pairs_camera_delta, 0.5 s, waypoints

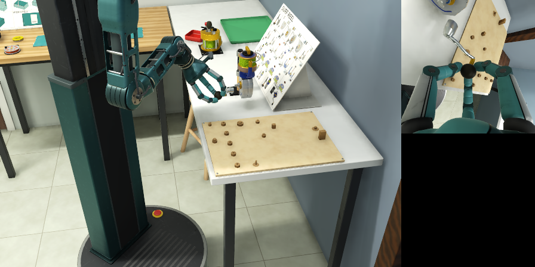R 59 -131 1534, 67 73 17, 4 19 -98, 22, tips 0 -21 152, 19 11 151, -14 8 151. Base. Camera 883, -3 -82 -57

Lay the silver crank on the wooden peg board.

position x=+84 y=+49 z=-67 rotation rx=-1.1 ry=+8.9 rz=+5.9 grip=-15 thumb thumb_x=+0 thumb_y=+21 thumb_z=-11 index index_x=-27 index_y=-15 index_z=-17 middle middle_x=+23 middle_y=-13 middle_z=-16
